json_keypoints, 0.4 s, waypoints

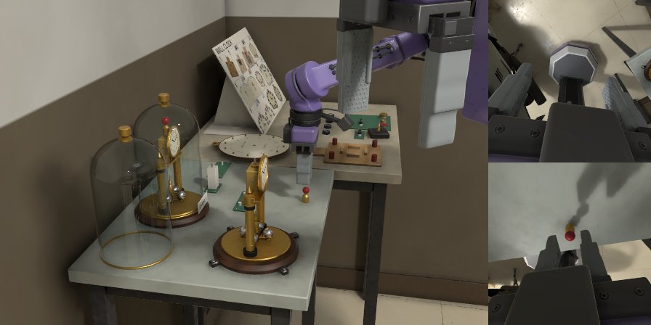R 227 -485 64, 1 0 -100, -63 -78 0, 29. L 531 125 414, 0 0 -100, 0 -100 0, 94. Base. Camera 836 473 551, -40 -84 -37, -90 44 -2
{"right": {"points": [226.8, -485.0, 184.4, 242.8, -465.9, 64.5, 212.2, -504.0, 64.3]}, "left": {"points": [531.0, 125.2, 534.1, 531.1, 68.2, 414.1, 531.0, 182.2, 414.2]}, "base": [0.0, 0.0, 0.000]}

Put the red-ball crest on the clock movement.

{"right": {"points": [229.7, -484.5, 138.5, 244.5, -465.8, 18.4, 213.5, -503.6, 18.7]}, "left": {"points": [531.0, 125.2, 534.1, 531.1, 68.3, 414.1, 531.1, 182.3, 414.2]}, "base": [0.1, 0.0, 0.000]}
